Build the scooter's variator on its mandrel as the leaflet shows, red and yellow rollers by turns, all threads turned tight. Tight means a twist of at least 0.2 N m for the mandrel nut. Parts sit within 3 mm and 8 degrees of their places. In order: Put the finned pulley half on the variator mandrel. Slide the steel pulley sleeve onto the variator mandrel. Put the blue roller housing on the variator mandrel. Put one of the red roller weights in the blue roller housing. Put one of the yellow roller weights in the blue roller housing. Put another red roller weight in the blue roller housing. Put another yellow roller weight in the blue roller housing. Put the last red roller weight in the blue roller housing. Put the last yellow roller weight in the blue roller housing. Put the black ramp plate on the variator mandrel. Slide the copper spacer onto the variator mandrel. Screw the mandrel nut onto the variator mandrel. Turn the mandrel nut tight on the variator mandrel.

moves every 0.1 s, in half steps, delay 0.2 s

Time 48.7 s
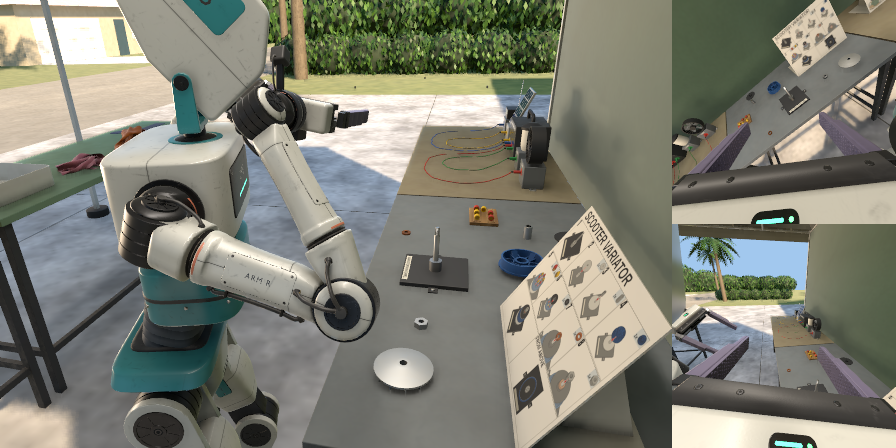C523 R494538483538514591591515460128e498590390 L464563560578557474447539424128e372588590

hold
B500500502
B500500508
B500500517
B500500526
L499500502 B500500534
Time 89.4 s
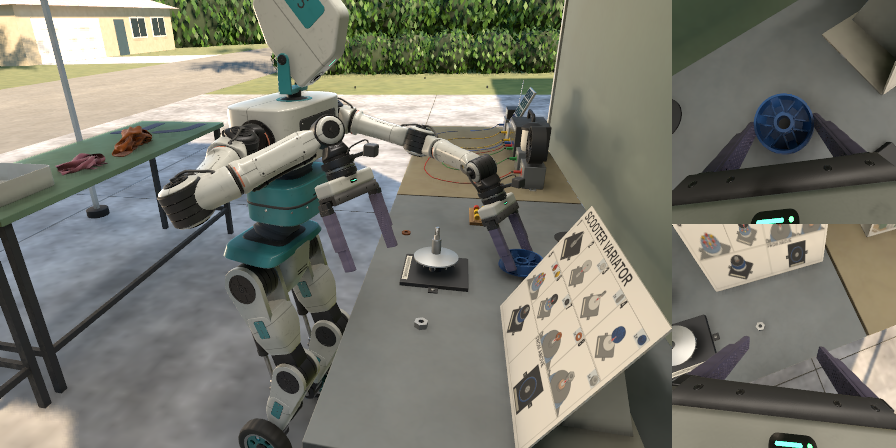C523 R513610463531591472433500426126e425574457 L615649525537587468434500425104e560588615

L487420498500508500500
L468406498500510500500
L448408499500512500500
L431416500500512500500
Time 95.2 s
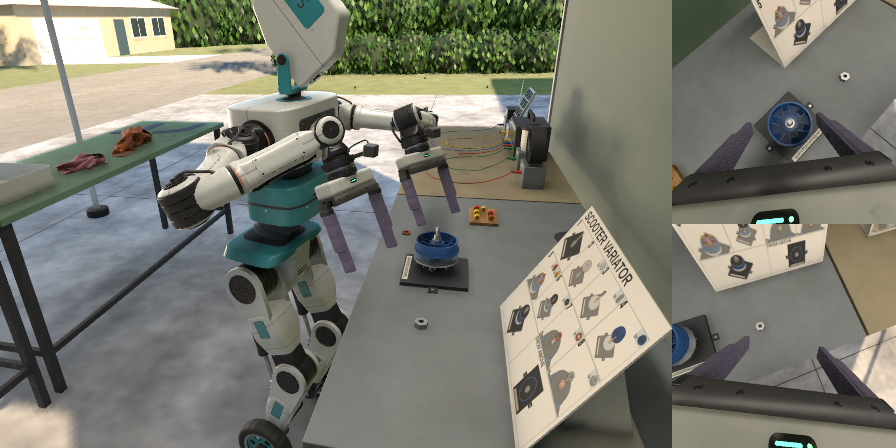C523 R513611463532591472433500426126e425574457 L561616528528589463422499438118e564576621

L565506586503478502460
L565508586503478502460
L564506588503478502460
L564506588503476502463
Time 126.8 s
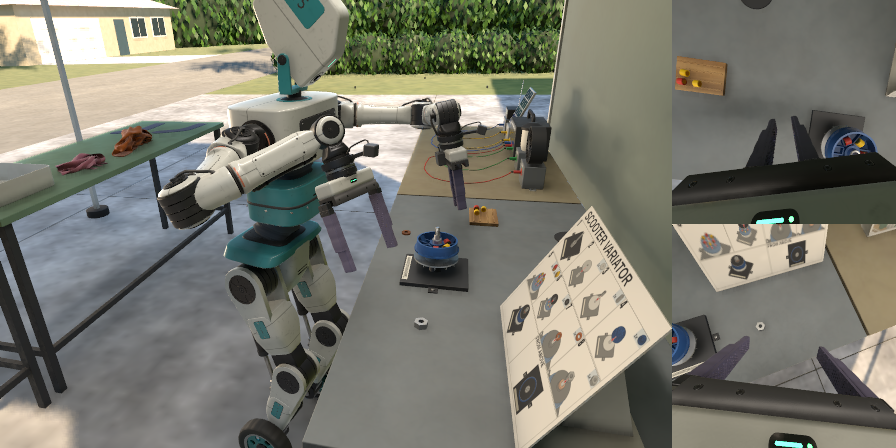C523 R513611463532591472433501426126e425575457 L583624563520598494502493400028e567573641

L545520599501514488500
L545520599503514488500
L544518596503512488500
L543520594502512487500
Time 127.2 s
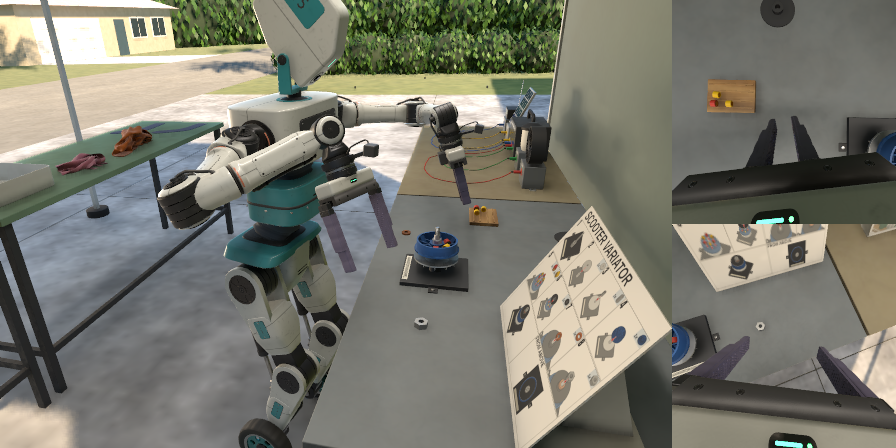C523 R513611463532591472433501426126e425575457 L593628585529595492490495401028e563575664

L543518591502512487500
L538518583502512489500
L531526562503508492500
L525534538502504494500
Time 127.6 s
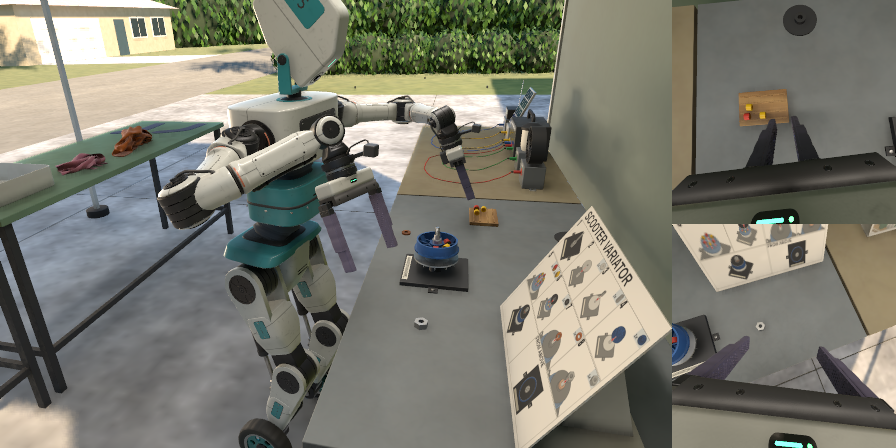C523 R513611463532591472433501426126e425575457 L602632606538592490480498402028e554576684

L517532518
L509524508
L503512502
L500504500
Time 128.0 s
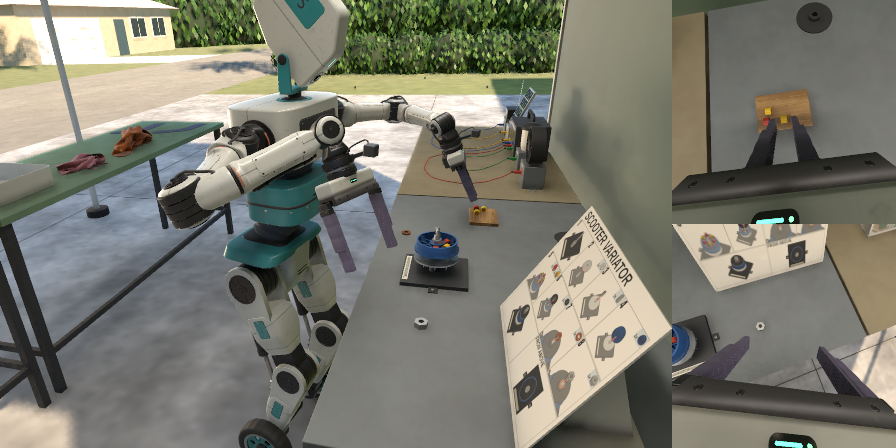C523 R513611463532591472433500426126e425575457 L608639615541591490476500403028e549577691

hold
hold
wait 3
L504518498
L507534497
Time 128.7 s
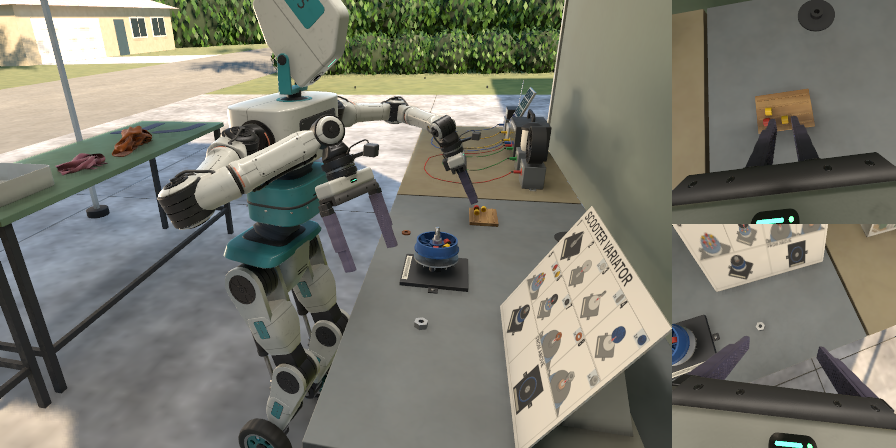C523 R513611463531591472433500426126e425575457 L608640616541591490476500403028e549577691

L507536497
L507530497
L504522498
L503514499500500500472
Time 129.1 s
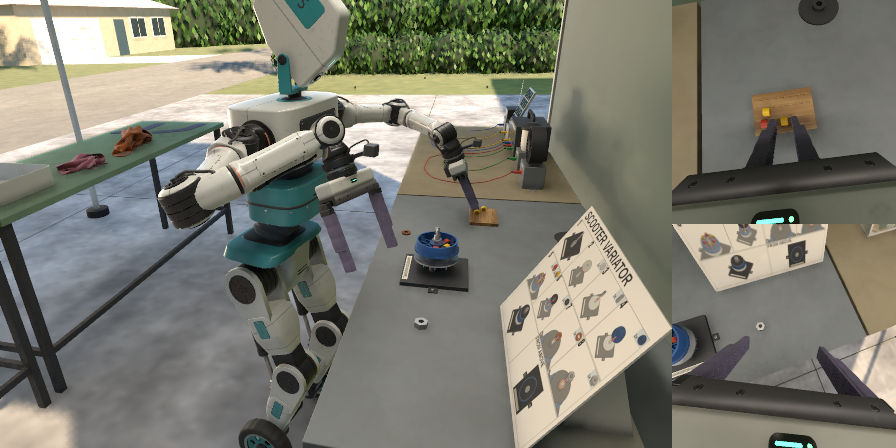C523 R513611463531591472433500426126e425575457 L609646615541591490476500403028e549579690

hold
hold
hold
hold
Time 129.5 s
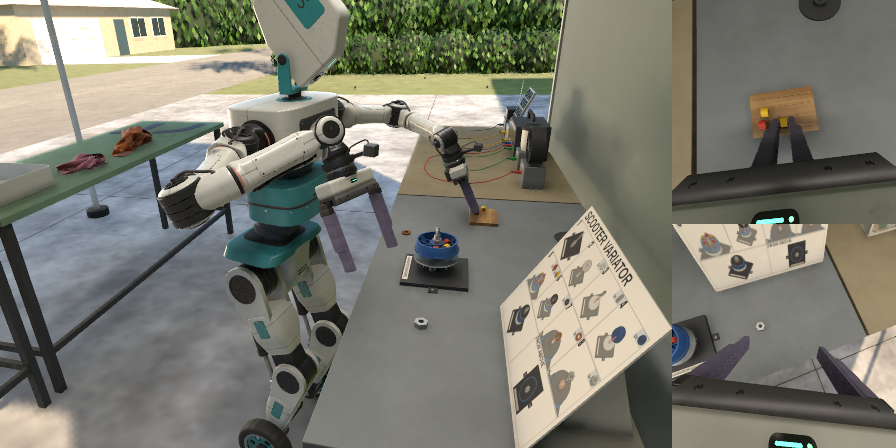C523 R513611463531591472433500426126e425575457 L610649615541591490476500403013e550580689

hold
L500482500504508501500
L498462499508516503500
L492444490511522505500
L484436480514528504500e516474484
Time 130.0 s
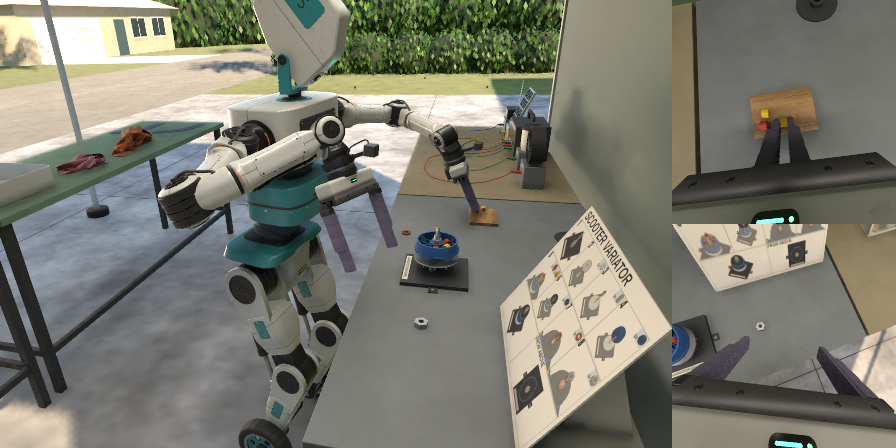C523 R513611463531591472433500426126e425575457 L610646615540591490472502404013e550580689

L475442462516532506500
L467456445516534508500
L462472434514534507500
L458482429513532506500
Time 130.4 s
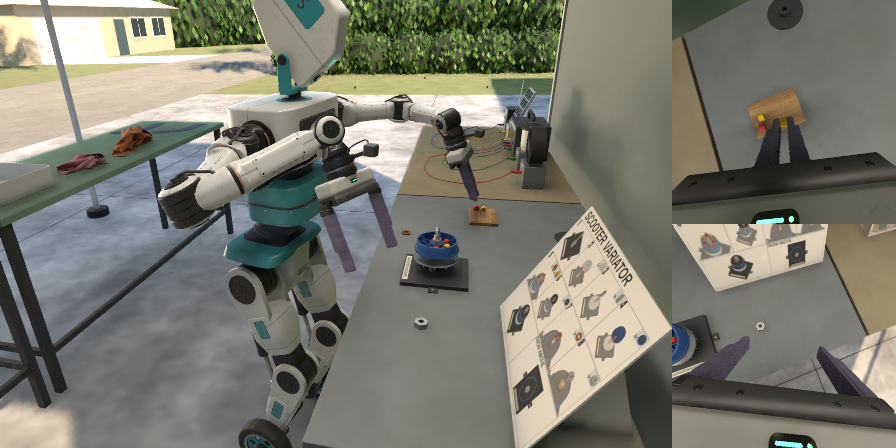C523 R513610463531591472433500426126e425575457 L605634609535593491452510413013e553575685

L457484428513532506500
L457484428512534508500
L457486428512536508500
L457486428512534508500
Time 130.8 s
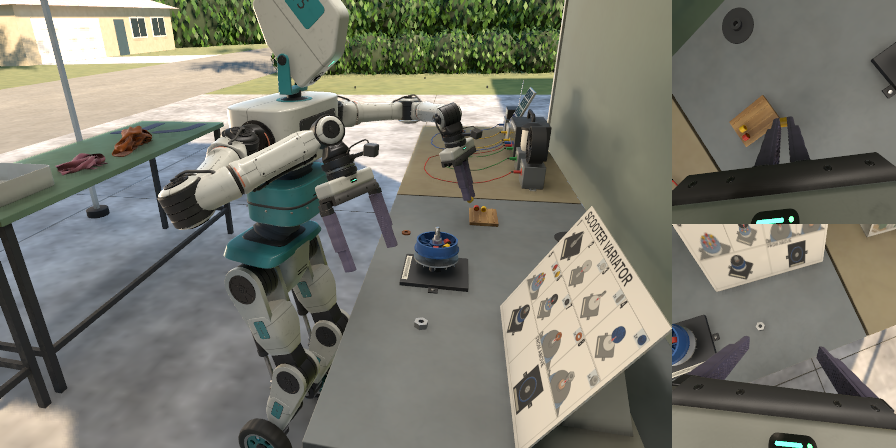C523 R513610463531591472433500426126e425575457 L596630593528596493431515429013e560574672

L458486429510534507500
L457484428509534508500
L457484428509536508500
L457484428507536507500
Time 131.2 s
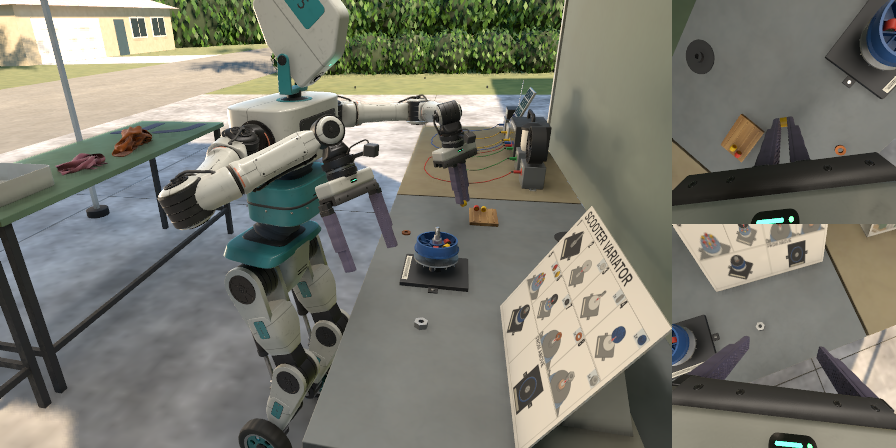C523 R513611463531591472433500426126e425575457 L587626577521598495414516451013e565572657

L457484428507534507500
L458484429507534507500
L458484429506536509500
L457484431504536508500
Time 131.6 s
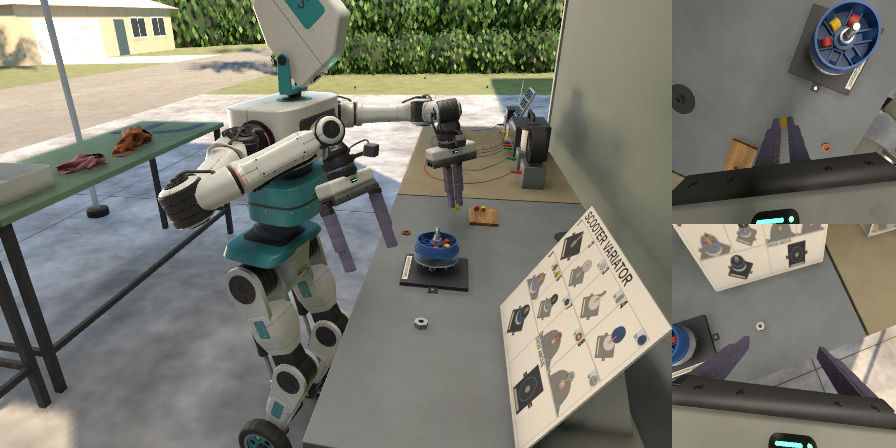C523 R513610463531591472433500426126e425575457 L578623562513599497403512477013e567569640

L457484428504536508500
L457486428503534509500
L460486430502534508500
L461492436502532508500
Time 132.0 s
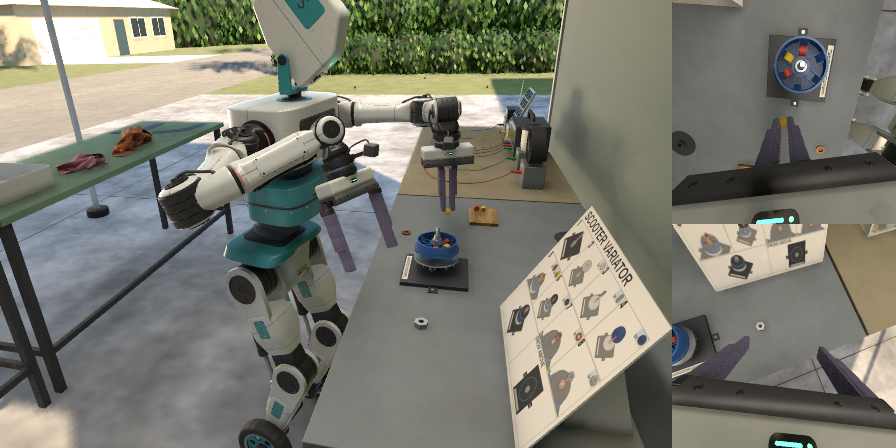C523 R513610463531591472433500426126e425575457 L568619546506600499400506505013e565567622

L468510447501524506500
L476530460501514503500
L488544478499506502500
L496544492
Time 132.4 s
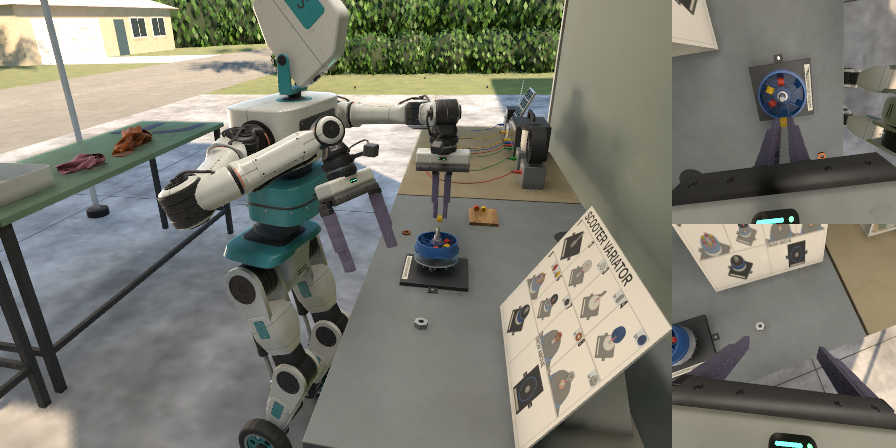C523 R513611463531591472433500426126e425575457 L561620533500600500403500525013e559565608

L499532497
L500520500
hold
hold
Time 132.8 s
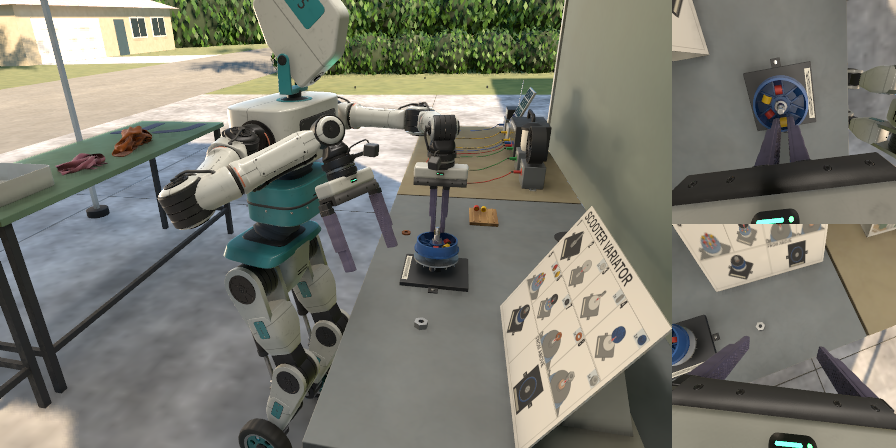C523 R513610463531591472433500426126e425575457 L560628531500600500404500527013e558570605

L500500500
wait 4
L502508501
L503514502
L502516501
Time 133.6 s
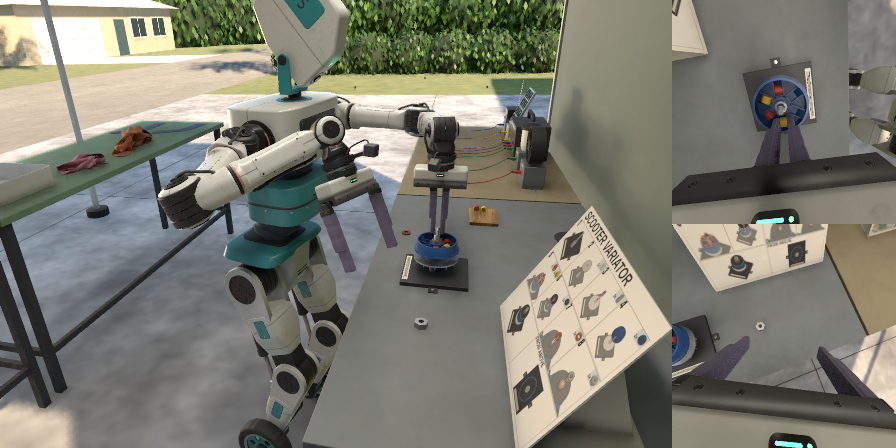C523 R513611463531591472433500426126e425575457 L560628531500600500404500526013e558570606

L500514500
L500512500
L500510500
hold
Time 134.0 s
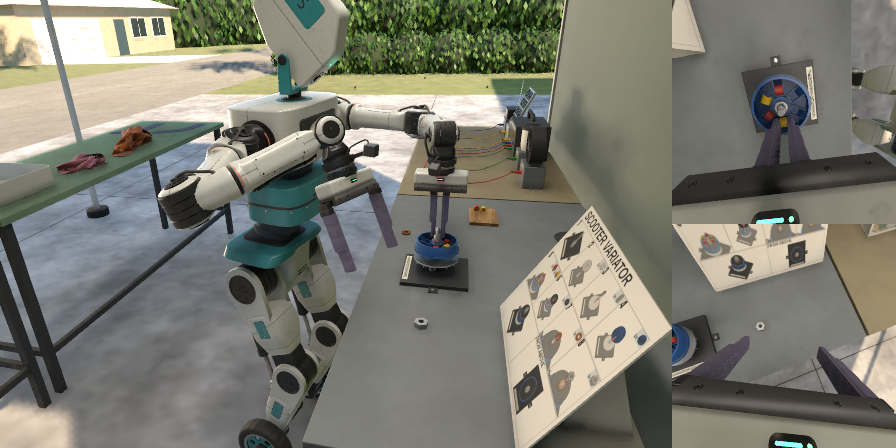C523 R513611463531591472433500426126e425575457 L560632531500600500404500526013e558572606

hold
hold
hold
hold
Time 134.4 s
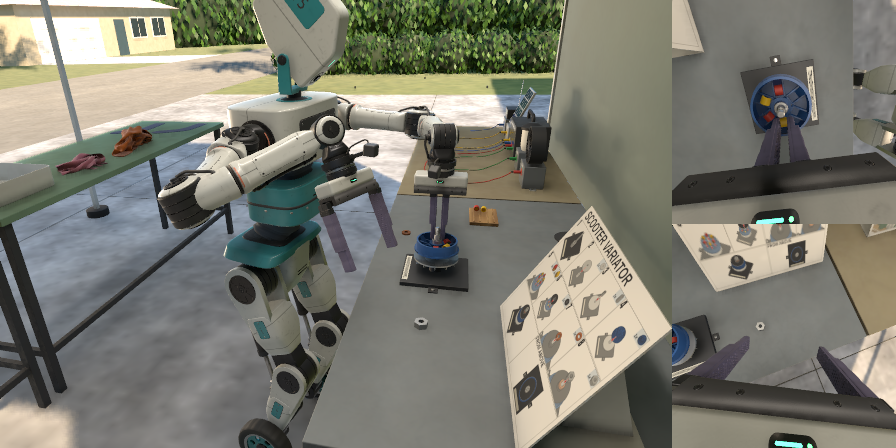C523 R513610463532591472433500426126e425575457 L560633531500600500404500526013e558572606

L500502500500502500510
L500502500500502500503
hold
hold
hold
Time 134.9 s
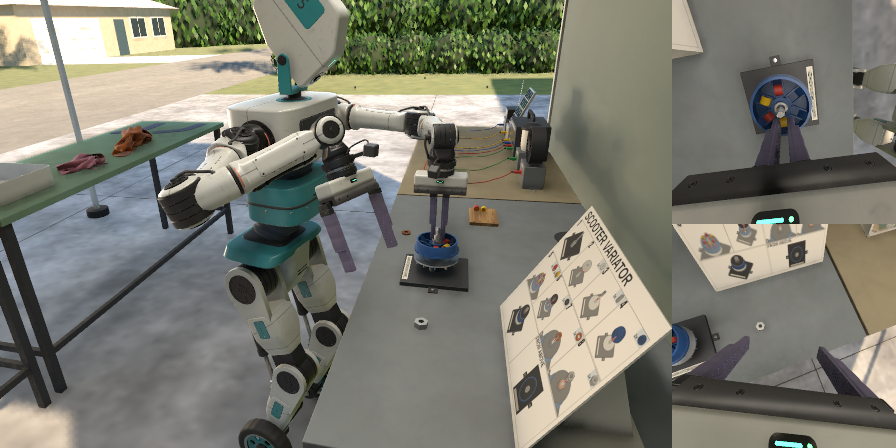C523 R513610463531591472433500426126e425575457 L560633531500600500404500527013e558572606

hold
hold
L500478500500498500500
L500454500501494498500
L503436502499484494500
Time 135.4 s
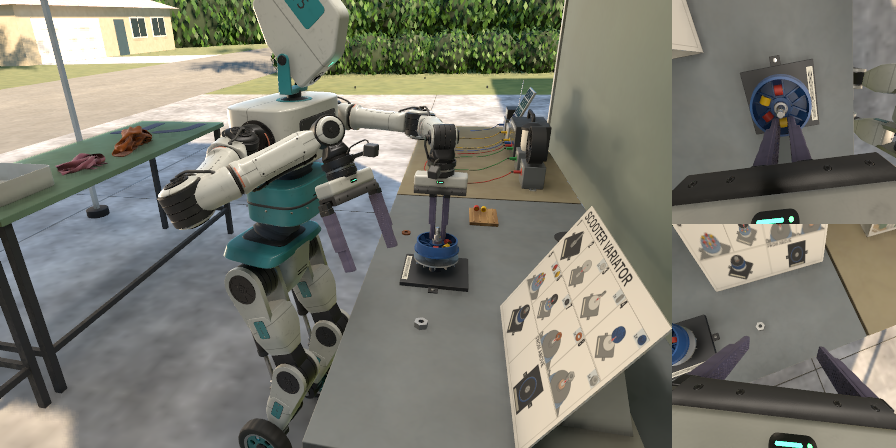C523 R513611463531591472433500426126e425575457 L560633531500600500404500527016e558573606

L507432512497474493512
L522450536497468493500
L532478560496466492500
L540500574496464492500
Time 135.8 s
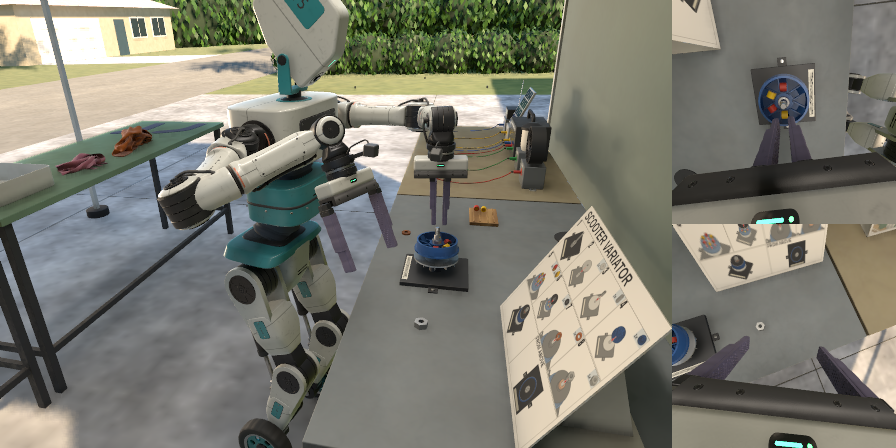C523 R513611463532591472433500426126e425575457 L561621532503600499401503516016e559566607

L540512577496464492500
L541516575496466492500
L541516575496466492500
L540516577496466492500
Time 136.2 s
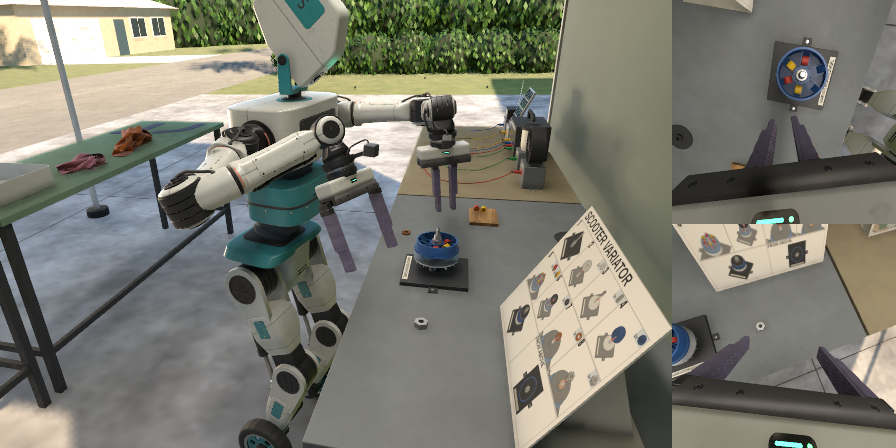C523 R513610463532591472433500426126e425575457 L569619547510599497401510489028e565566623

L540516577493466493500
L538514576493466493500
L538514576493466493500
L541514575493466493500
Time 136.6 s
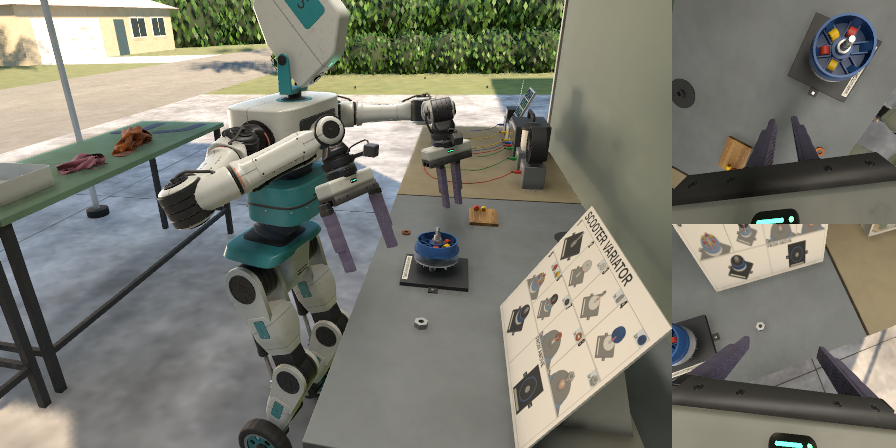C523 R513611463532591472433501426126e425575457 L577622564517598495408514463028e567569641

L541516575492466494500
L540516577490466493500
L540514577490466493500
L538514576488468492500
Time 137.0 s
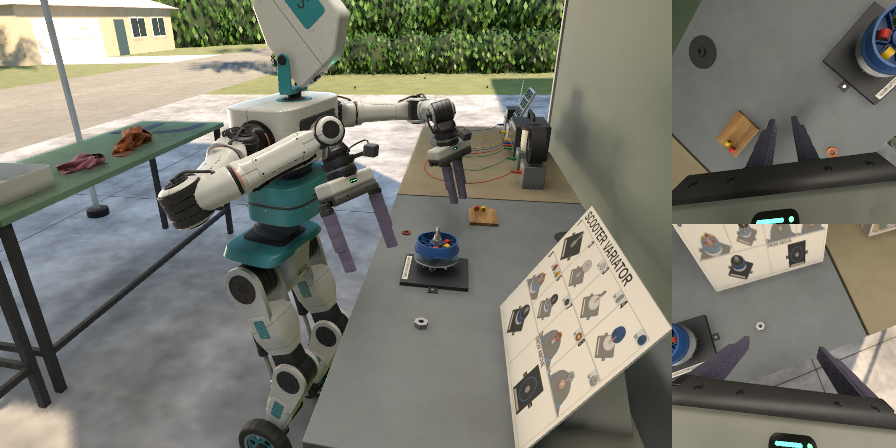C523 R513611463532591472433501426126e425575457 L586626580524597494422516440028e565571659

L541514575488468492500
L541516575487468494500
L541514575487468494500e463498567
L540514577487466494500
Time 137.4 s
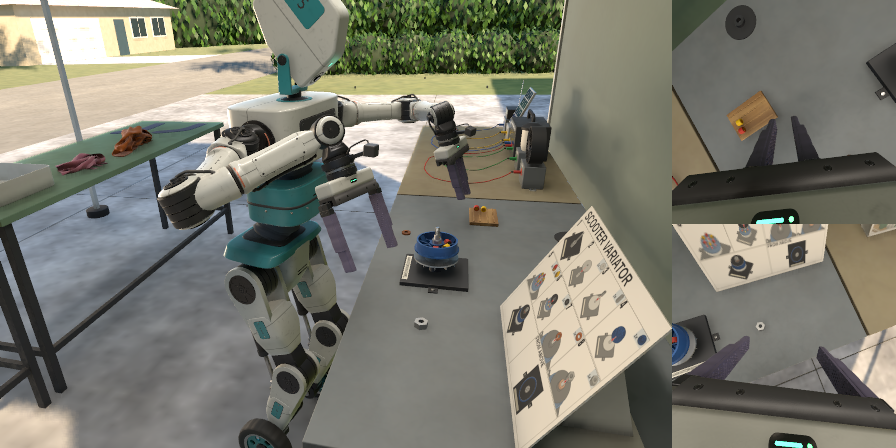C523 R513611463532591472433501426126e425575457 L595629597531595493440513421028e559574676

L538514576487468494500
L536516569487470494500
L534516561487474494500
L528522545491482496500
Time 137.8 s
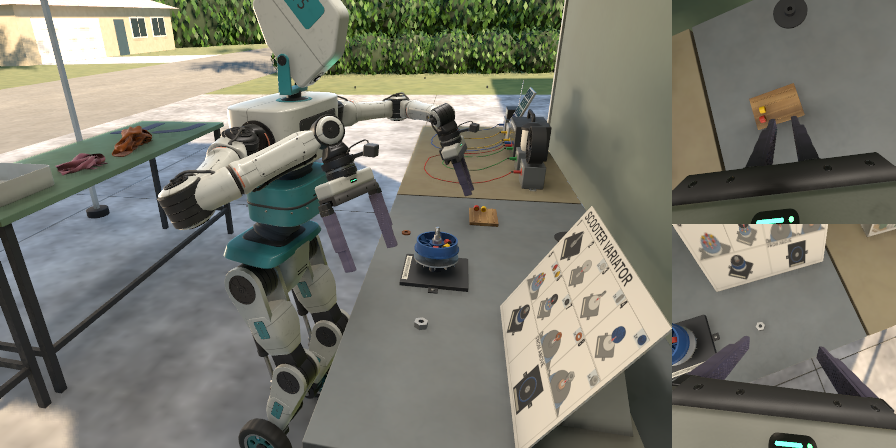C523 R513611463532591472433500426126e425575457 L603632614537593491462507408028e550574689

L522530529494490498500
L514530514
L508524506
hold
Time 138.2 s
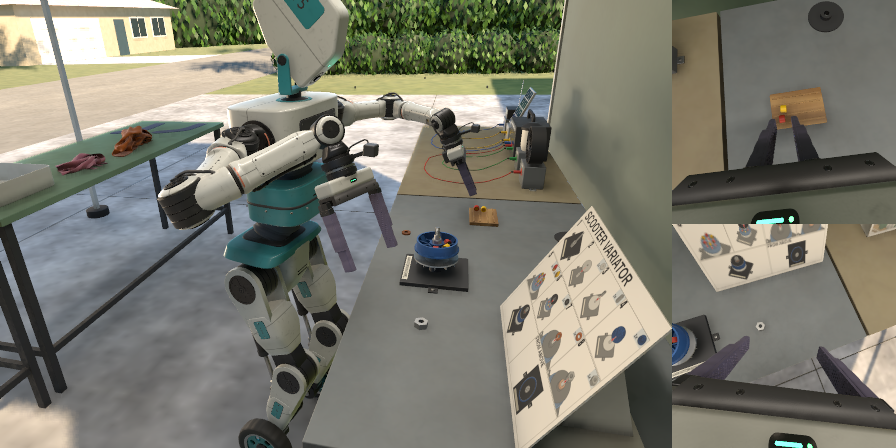C523 R513610463532591472433500426126e425575457 L609637624541591490476500403028e544575696

L500504500
hold
L500500500500498500500
hold
hold
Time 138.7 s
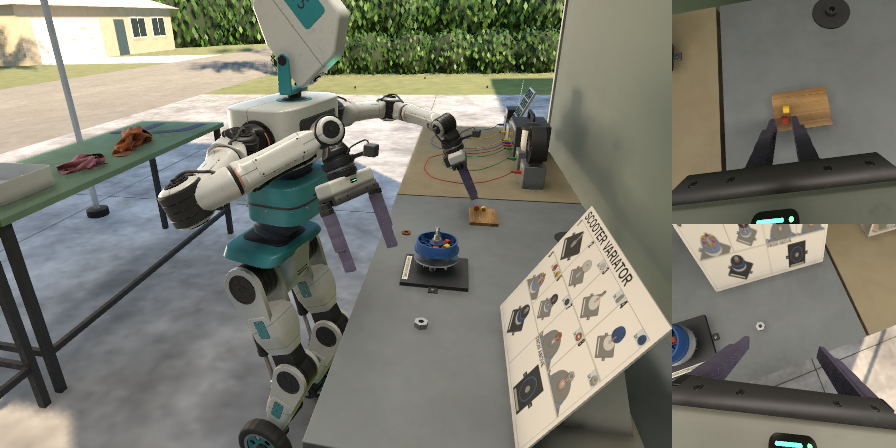C523 R513611463531591472433500426126e425575457 L610640625541591490476500403028e544575696

hold
L503518499500502500500
L507534497
L507536497
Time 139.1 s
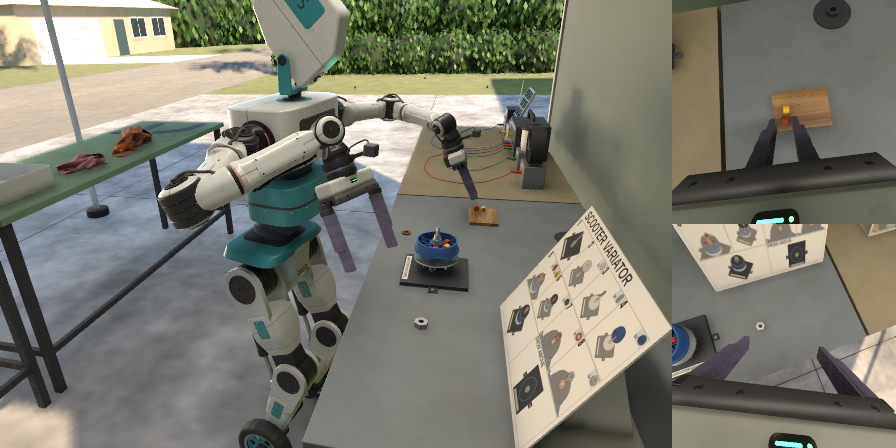C523 R513610463532591472433500426126e425575457 L611640625541591490477500403028e544575696

L507528497
L504520498
L503514499500500500472
hold
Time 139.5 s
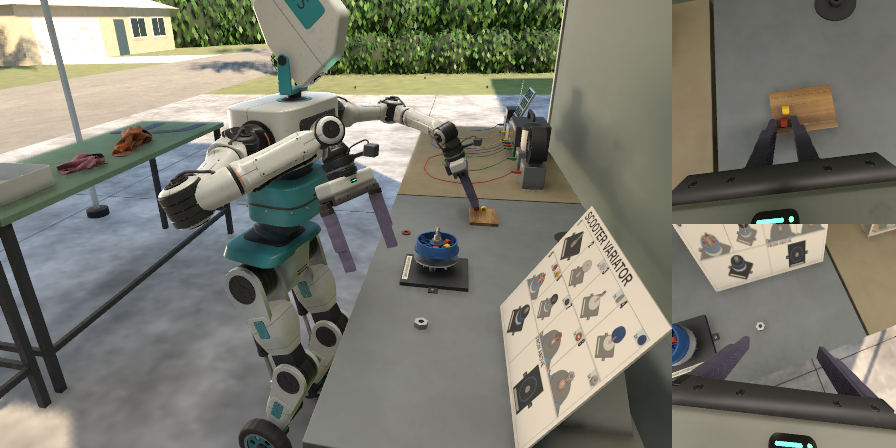C523 R513611463531591472433500426126e425575457 L612648625541591490476500403028e545577695

L500502500
hold
hold
hold
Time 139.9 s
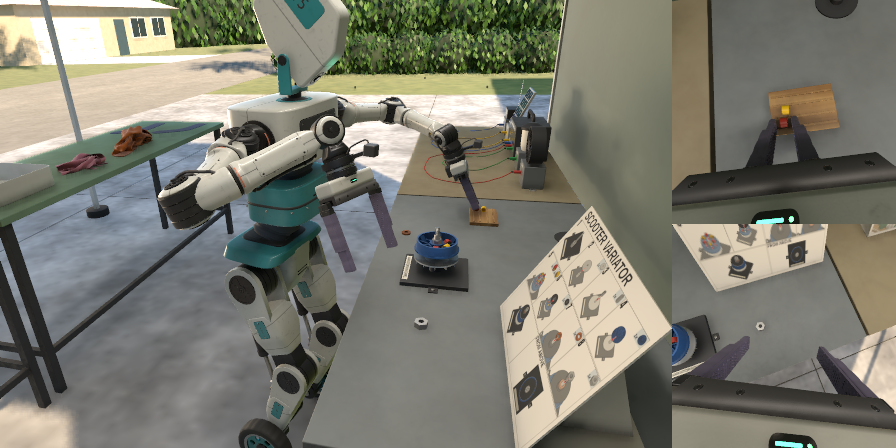C523 R513611463531591472433500426126e425575457 L612649624541591490476500403020e545578694

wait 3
L498478499502504501500
L497452498505506503500
L488432482506508506500
L477430463506510509500e523482477
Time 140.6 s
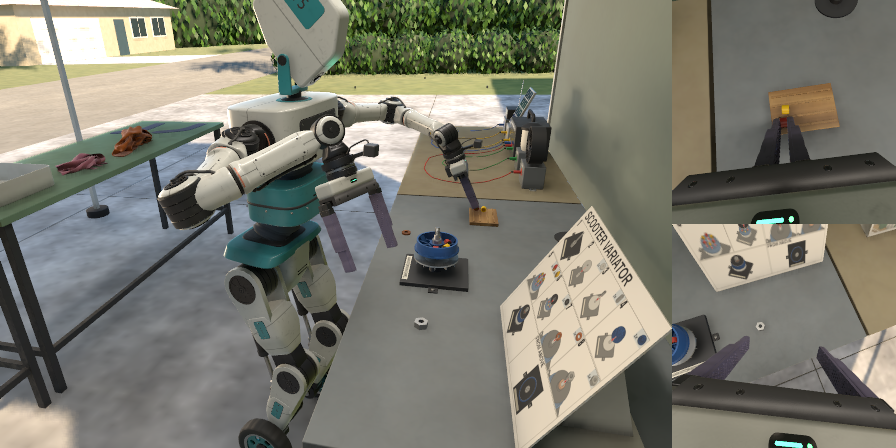C523 R513611463531591472433500426126e425575457 L612647624541591490475500403013e545577695

L462444441508512510500e535486458
L451464422508514510500e542492448
L445478413508514510500
L445482413508512510500
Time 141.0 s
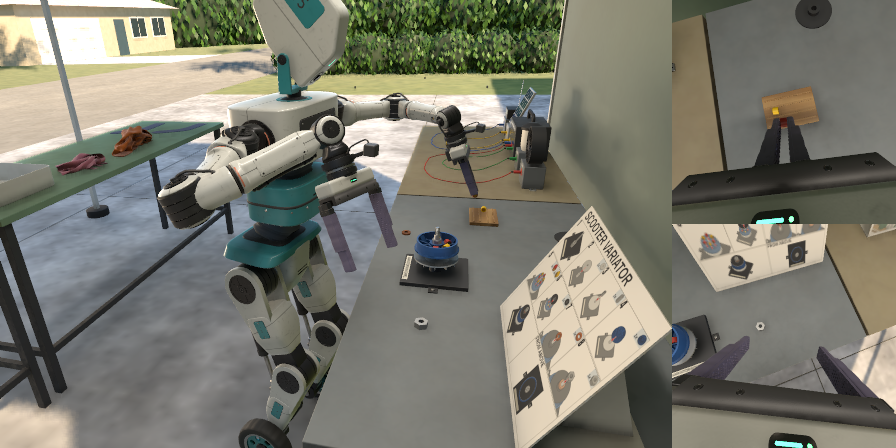C523 R513610463531591472433500426126e425574457 L607633617535593491468503405013e550574690

L444482410506512509500
L443484412506514509500
L443484412505514511500
L446484411505514511500
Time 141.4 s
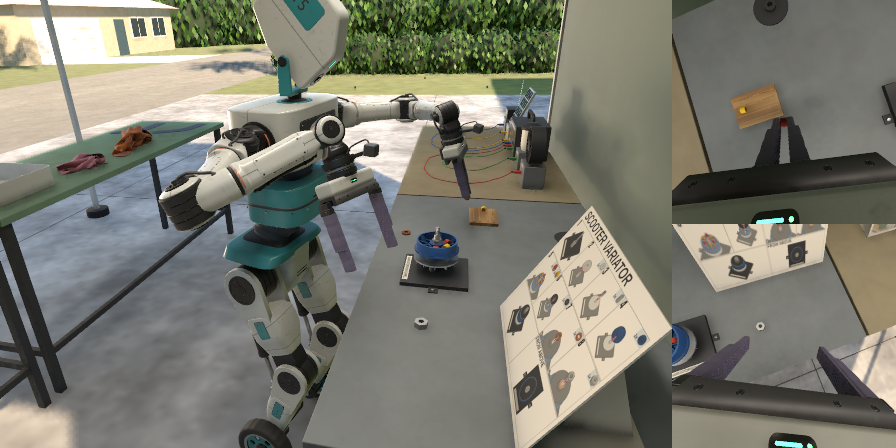C523 R513610463532591472433500426126e426575457 L595629598527596494458506409013e560573674

L446484411505514511500
L444484410505514511500
L443484412503514509500
L443482412503514509500
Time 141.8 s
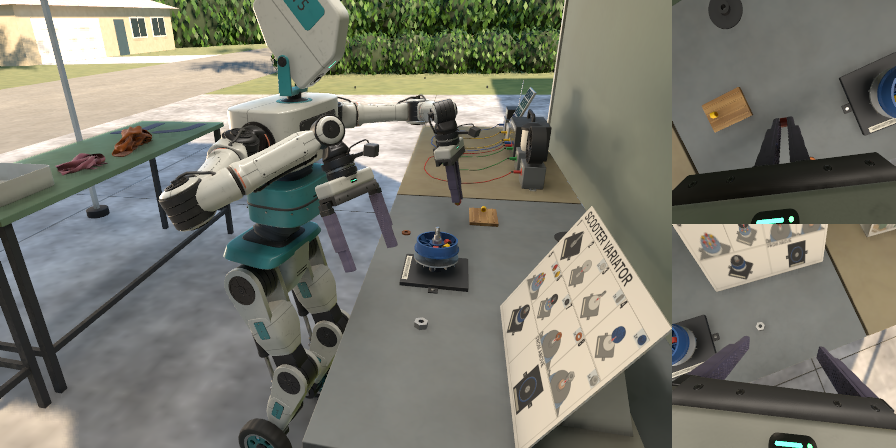C523 R513611463531591472433500426126e426575457 L583625578519598496448506415013e566572655

L443482412503514509500
L444482410503514509500
L446484411502512508500
L445484413501512510500
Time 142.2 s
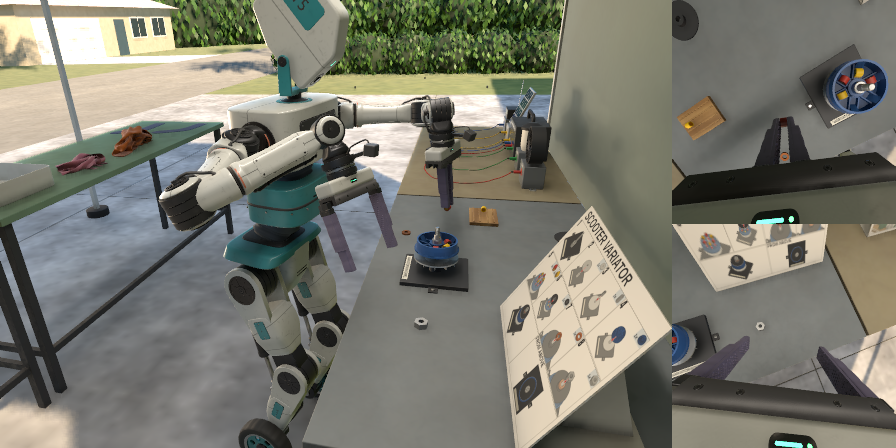C523 R513610463531591472433500426126e426575457 L571622559511599498439505421013e567570634

L448486415501514510500
L451490422502514508500
L462512438501508506500
L474534456501504503500
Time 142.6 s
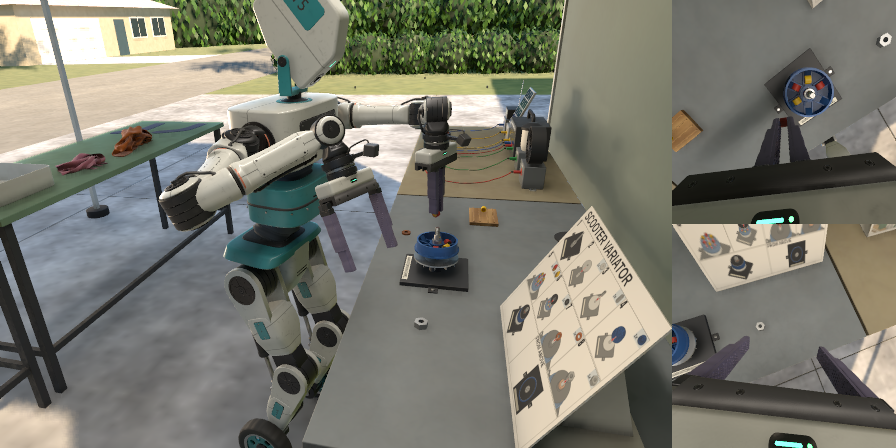C523 R513610463531591472433500426126e426575457 L559618540503600499431502427013e562567613

L487544477499502502500
L494542491
L498532499
L502518501
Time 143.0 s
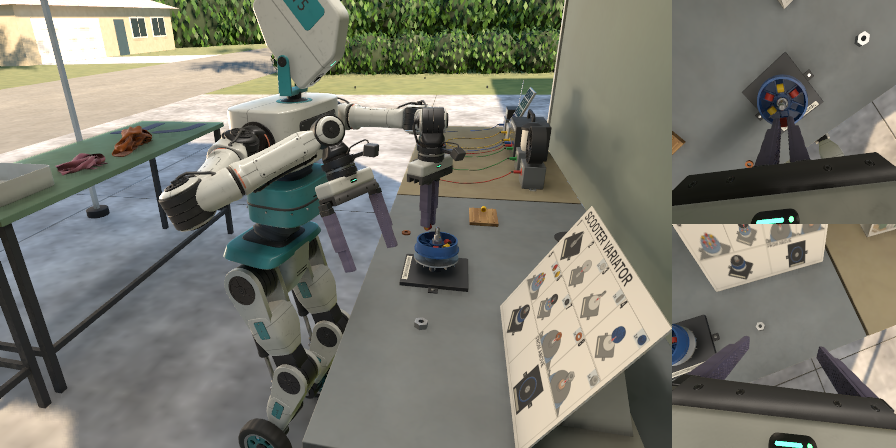C523 R513611463531591472433500426126e426575457 L553624529500600500428501431013e557569603

L502508501
hold
hold
hold
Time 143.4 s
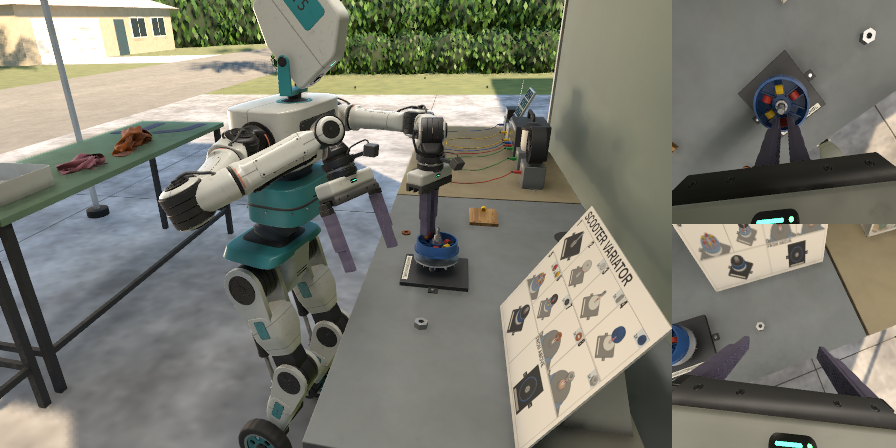C523 R513611463531591472433500426126e425575457 L553628529500600500428500431013e557571604

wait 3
L500506500500502500500
L500514500
L500516500500502500500
L500512500
L500510500500498500500
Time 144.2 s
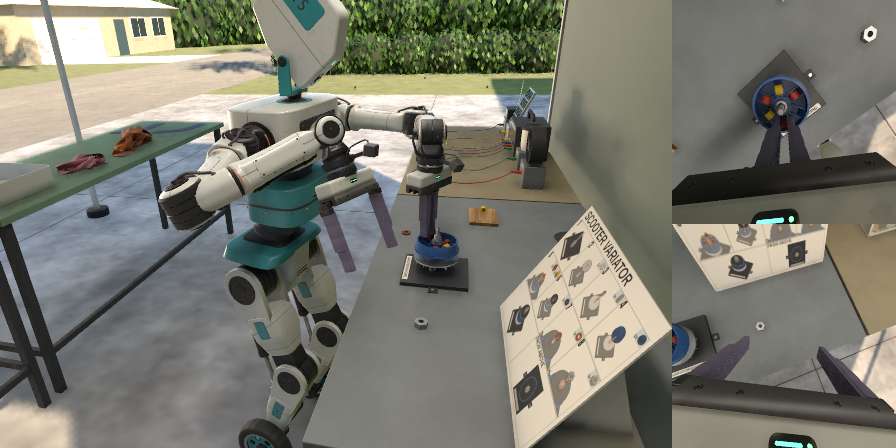C523 R513611463531591472433500426126e425575457 L553630529500600500428500431013e557572604

L498508499500496500500
L498506499500496500500
L498504499500496500500
hold
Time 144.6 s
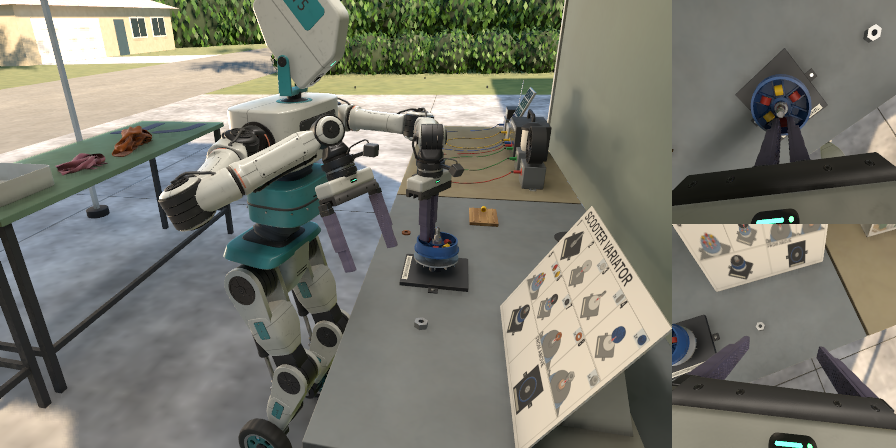C523 R513611463531591472433500426126e425575457 L553632529500600500428500430013e557573604

hold
L500502500500500500510
L500502500500500500503
hold
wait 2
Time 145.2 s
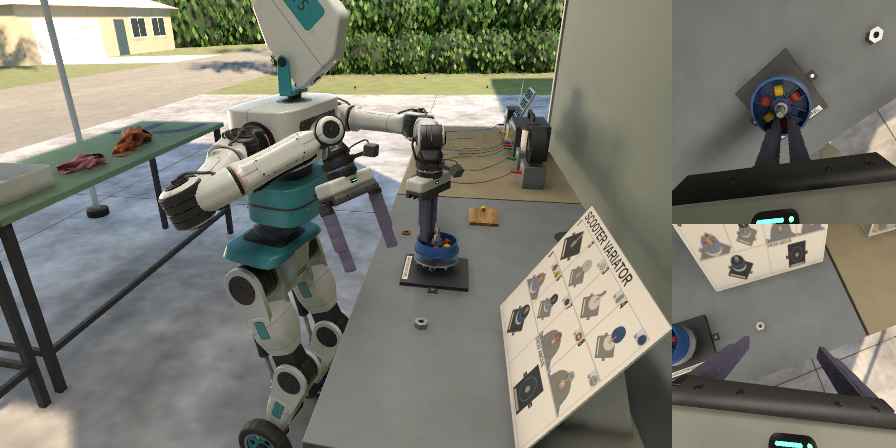C523 R513610463532591472433500426126e425575457 L553633529501600500429500429013e557574604

hold
hold
hold
L500476500
L502450501499498497512
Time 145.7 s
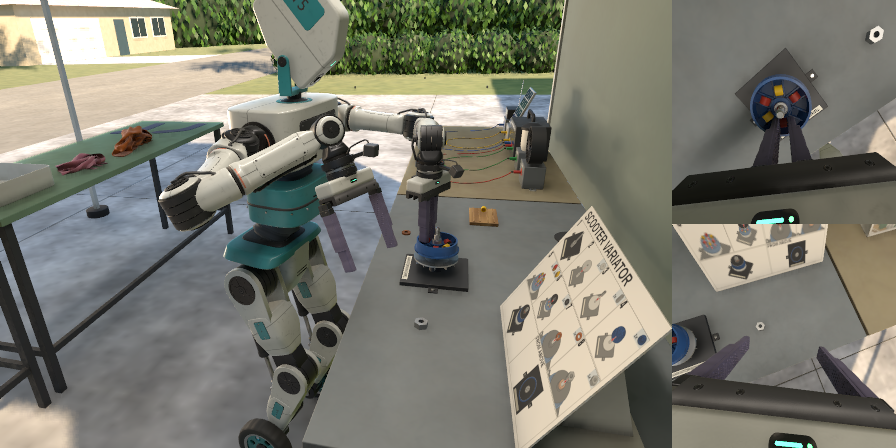C523 R513611463531591472433500426126e425575457 L553633529501600500429500429016e557574604

L504430508499494494500
L513428521497492493500
L534456547496490492500
L551490575497488491500
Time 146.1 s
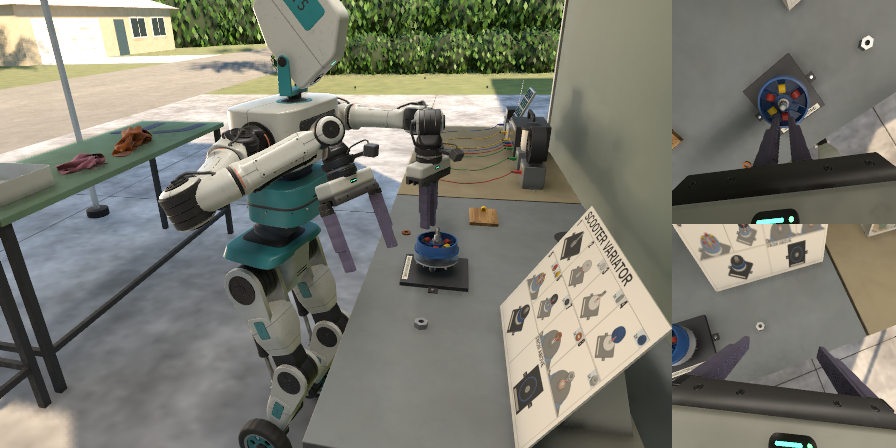C523 R513611463532591472433500426126e425575457 L553621530503600499432502427016e557569604

L561510589497488491500
L562518591497490491500
L560520590497490491500
L560518590497488491500
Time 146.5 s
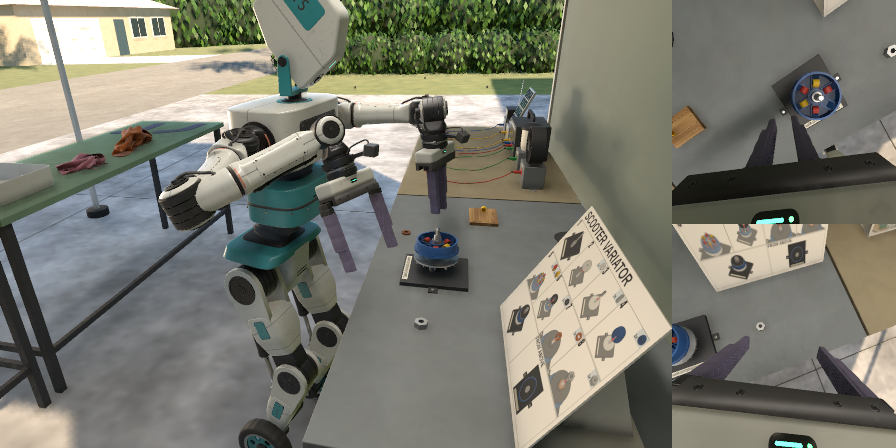C523 R513611463532591472433500426126e425575457 L565619546511599496438504422028e564567620

L560518590496488492500
L560518590494488491500
L560518590495488489500
L560518590495488489500
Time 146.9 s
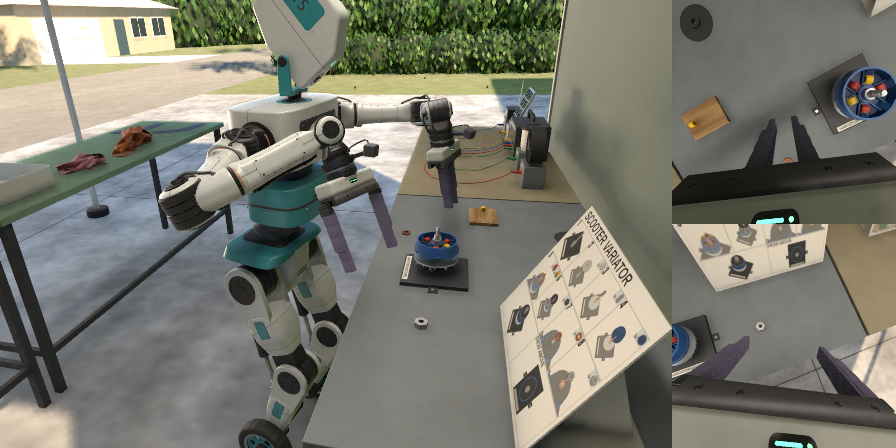C523 R513611463532591472433501426126e425575457 L577623566518598493445504416028e567570642

L560518590494488491500
L560518590494490491500
L560518590494490491500
L561516589494488491500
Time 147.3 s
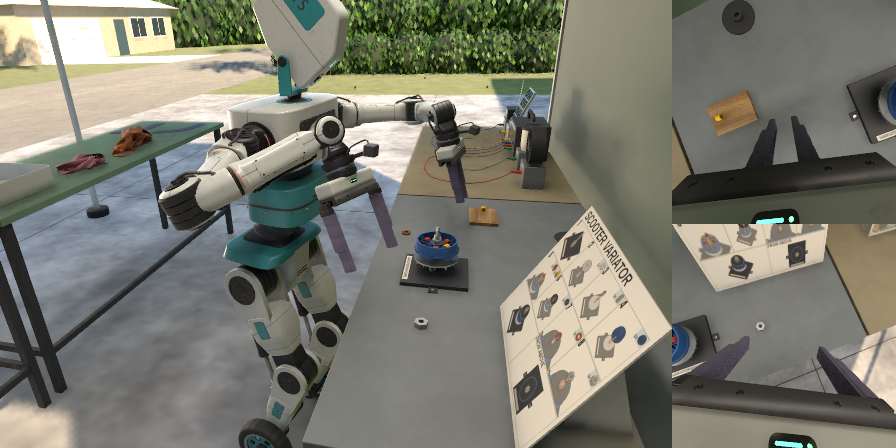C523 R513611463532591472433501426126e425575457 L591627586526596490453504412028e564573664

L561516589494488491500
L560518590494490491500
L556516585492490490500
L552516578494490491500
